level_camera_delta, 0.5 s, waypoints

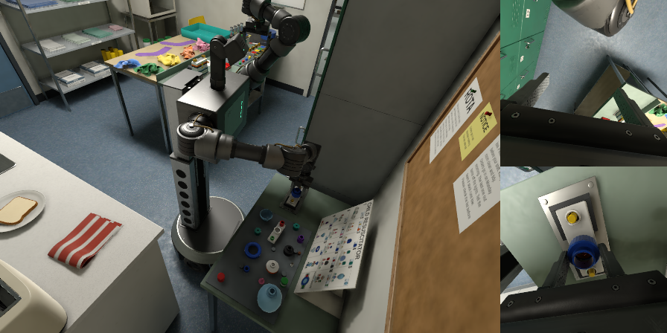R 344 1003 870, -1 100 0, 84 0 -54, 50. L 68 446 1336, 0 99 16, -97 -4 24, 110. Base. Camera 1807, 6 69 72, 100 -9 0

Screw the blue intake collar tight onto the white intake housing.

R500499500500628500491 L500500500500501500500 B500500500
